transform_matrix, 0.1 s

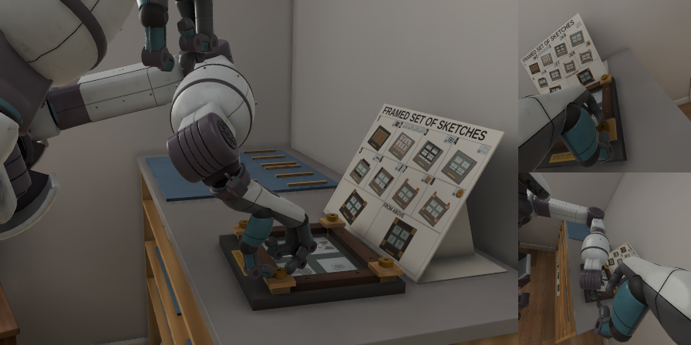R 343 -445 383, 0 0 -100, 71 71 0, 16, tips 24 32 133, 26 84 135, 8 55 93. L 527 -336 44, 2 -1 -100, -99 -15 -1, 9, tips 24 -37 133, 26 -79 136, 9 -54 92. Base. Camera 167 -1109 427, 38 90 -24, 92 -39 0
right matrix: -0.707 0.707 -0.001 0.343 0.707 0.707 0.001 -0.445 0.002 0.000 -1.000 0.383; gripper: 0.016; thumb: 0.024 0.032 0.133; index: 0.026 0.084 0.135; middle: 0.008 0.055 0.093
left matrix: 0.147 -0.989 0.015 0.527 -0.989 -0.147 -0.010 -0.336 0.012 -0.014 -1.000 0.044; gripper: 0.009; thumb: 0.024 -0.037 0.133; index: 0.026 -0.079 0.136; middle: 0.009 -0.054 0.092
base: 0.000 0.000 0.000

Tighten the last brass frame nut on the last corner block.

right matrix: -0.707 0.707 -0.001 0.342 0.707 0.707 0.002 -0.444 0.002 0.001 -1.000 0.384; middle: 0.009 0.055 0.093
left matrix: 0.179 -0.984 0.012 0.525 -0.984 -0.179 0.004 -0.335 -0.002 -0.012 -1.000 0.041; gripper: 0.000; thumb: 0.024 -0.035 0.133; index: 0.026 -0.078 0.135
